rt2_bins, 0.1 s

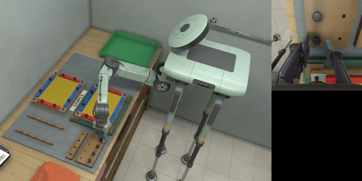R 440 477 68, 0 0 -100, 100 0 0, 31. Base. Camera 57 1330 1457, 17 -67 -72, -94 -34 10

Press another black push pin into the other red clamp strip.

0 128 128 124 128 128 128 190 128 128 128
